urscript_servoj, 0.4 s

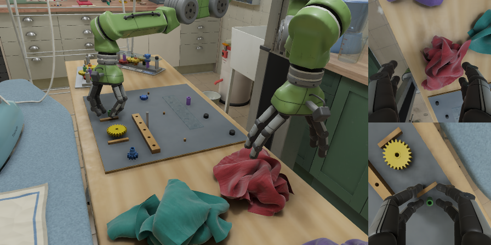R joints -22 51 24 15 36 -96 84, 673 79 34, 11 17 -98, 84 -55 0, 26, tips 18 -21 147, 18 21 146, -18 21 147, -18 -21 147. L joints 49 -6 97 21 123 144 -124, 377 536 122, 0 0 -100, 95 -32 0, 126, tips 18 74 147, 18 -74 147, -18 -74 147, -18 74 147. Torso joints 703. Base. Camera 787 893 454, -37 -79 -49, -91 40 4
servoj([-0.3905, 0.8851, 0.4263, 0.2694, 0.6309, -1.6834, 1.4695]) # right
rq_move(203) # right
set_thumb([0.018, -0.021, 0.147]) # right
set_index([0.018, 0.021, 0.146]) # right
set_middle([-0.018, 0.021, 0.147]) # right
set_ring([-0.018, -0.021, 0.147]) # right
servoj([0.8532, -0.1107, 1.6895, 0.3584, 2.1500, 2.5098, -2.1685]) # left
rq_move(0) # left
set_thumb([0.018, 0.074, 0.147]) # left
set_index([0.018, -0.074, 0.147]) # left
set_middle([-0.018, -0.074, 0.147]) # left
set_ring([-0.018, 0.074, 0.147]) # left
set_torso([0.703])
set_base([0.000, 0.000, 0.0000])

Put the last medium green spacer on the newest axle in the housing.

rq_move(231) # right
set_thumb([0.018, -0.012, 0.147]) # right
set_index([0.018, 0.014, 0.147]) # right
set_middle([-0.018, 0.013, 0.147]) # right
set_ring([-0.018, -0.013, 0.147]) # right
